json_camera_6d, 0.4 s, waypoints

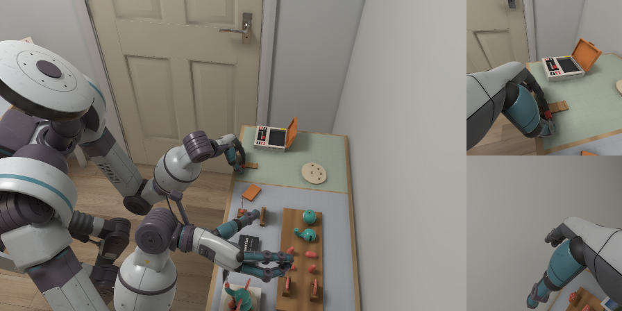R 80 184 880, 89 -16 43, 43 60 -68, 119, tips 21 -14 152, 30 130 154, 6 130 155. L 30 22 1453, 51 63 59, -10 72 -69, 41, tips 21 -16 153, 21 -100 155, 8 -54 93. Base. Camera 1874, 0 -69 -73
{"right": {"position": [0.080, 0.184, 0.880], "rotation": [0.143, -0.786, -0.602, 0.433, 0.596, -0.676], "gripper": 0.119, "thumb": [0.021, -0.014, 0.152], "index": [0.030, 0.130, 0.154], "middle": [0.006, 0.130, 0.155]}, "left": {"position": [0.030, 0.022, 1.453], "rotation": [0.855, -0.292, -0.428, -0.098, 0.721, -0.687], "gripper": 0.041, "thumb": [0.021, -0.016, 0.153], "index": [0.021, -0.100, 0.155], "middle": [0.008, -0.054, 0.093]}, "base": [0.000, 0.000, 0.000]}

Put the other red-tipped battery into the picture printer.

{"right": {"position": [0.080, 0.184, 0.880], "rotation": [0.143, -0.786, -0.602, 0.433, 0.596, -0.676], "gripper": 0.119, "thumb": [0.021, -0.014, 0.152], "index": [0.030, 0.130, 0.154], "middle": [0.006, 0.130, 0.155]}, "left": {"position": [0.030, 0.022, 1.452], "rotation": [0.855, -0.292, -0.429, -0.099, 0.719, -0.688], "gripper": 0.033, "thumb": [0.021, -0.020, 0.153], "index": [0.021, -0.095, 0.155], "middle": [0.008, -0.054, 0.093]}, "base": [0.000, 0.000, 0.000]}
